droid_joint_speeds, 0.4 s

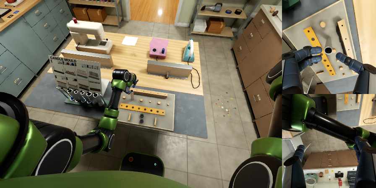R joints 29 79 128 20 115 -14, 234 -343 1587, 0 0 -100, 100 0 0, 126, tips 0 -75 146, 12 74 147, -12 74 147. L joints -2 9 101 16 -75 155, 574 171 1015, -1 1 -100, 89 -46 -2, 32, tips 0 25 130, 12 -24 130, -12 -24 131. Torso joints 779. Base. Head 10 59. Camera 102 11 1769, 51 9 -86, 18 -98 0

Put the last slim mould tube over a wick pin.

[0.00, 0.00, 0.00, 0.00, 0.00, 0.00, 0.00, 0.000, 0.000, 0.000, 0.000, 0.000, 0.000, 0.000, 0.000, 0.000, -0.01, -0.04, -0.19, 0.02, 0.23, -0.06, 0.78, 0.000, -0.003, 0.000, 0.000, 0.005, -0.002, 0.000, 0.000, 0.000, 0.000, 0.000, 0.000, 0.000, 0.00, 0.00]
